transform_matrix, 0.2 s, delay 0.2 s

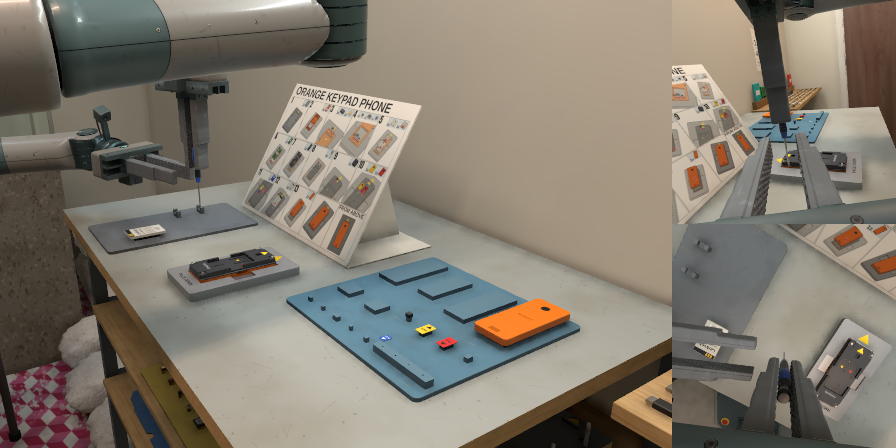R 564 -107 169, 0 0 -100, -9 -100 0, 13. L 568 -58 138, -8 -100 -5, -100 8 0, 28. Base. Camera -183 -811 402, 82 47 -33, 50 -87 0
right matrix: 0.996 -0.087 -0.003 0.564 -0.087 -0.996 -0.001 -0.107 -0.003 0.001 -1.000 0.169; gripper: 0.013
left matrix: -0.004 -0.996 -0.084 0.568 -0.050 0.084 -0.995 -0.058 0.999 0.000 -0.050 0.138; gripper: 0.028
base: 0.000 0.000 0.000

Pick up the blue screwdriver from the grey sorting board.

right matrix: 0.999 -0.043 -0.005 0.565 -0.043 -0.999 -0.001 -0.118 -0.005 0.001 -1.000 0.167; gripper: 0.000
left matrix: -0.004 -0.996 -0.085 0.568 -0.047 0.085 -0.995 -0.058 0.999 0.000 -0.048 0.138
